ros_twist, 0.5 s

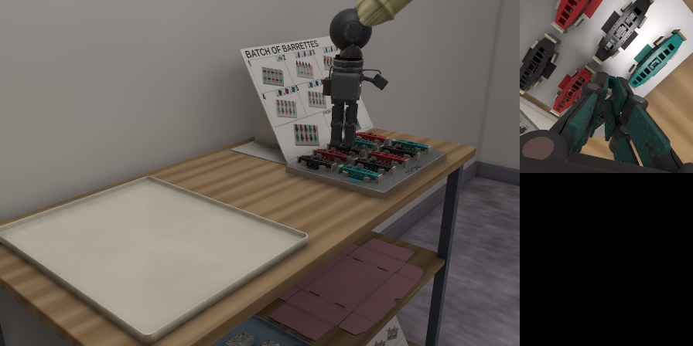R 614 -448 90, 1 1 -100, -30 95 1, 9. Base. Camera 157 535 411, 53 -77 -35, -82 -57 -1

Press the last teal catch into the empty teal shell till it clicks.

twist: {linear: {x: -0.097, y: -0.254, z: 0.000}, angular: {x: 0.00, y: 0.01, z: -0.58}}
gripper: {position: 0.000}
cmd_vel: {linear: {x: 0.000, y: 0.000}, angular: {z: 0.000}}
